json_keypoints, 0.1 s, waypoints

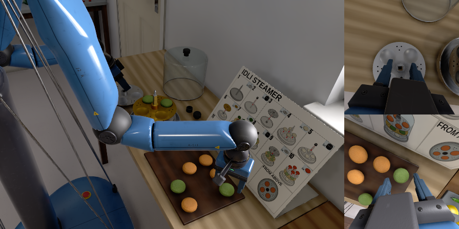R 448 -411 62, 11 8 -99, 57 -82 0, 60. L 350 226 62, 50 0 -87, 0 -100 0, 46. Base. Camera 16 -785 744, 39 68 -63, 88 -47 5
{"right": {"points": [434.3, -420.7, 180.8, 424.9, -378.4, 62.0, 470.3, -443.8, 61.8]}, "left": {"points": [290.6, 225.9, 166.0, 350.2, 193.0, 61.9, 350.1, 258.9, 61.8]}, "base": [0.0, 0.0, 0.000]}

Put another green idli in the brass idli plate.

{"right": {"points": [434.5, -420.3, 180.8, 425.1, -378.2, 62.0, 470.5, -443.6, 61.9]}, "left": {"points": [290.2, 225.6, 166.5, 349.7, 192.7, 62.3, 350.1, 258.6, 62.5]}, "base": [0.0, -0.1, 0.000]}
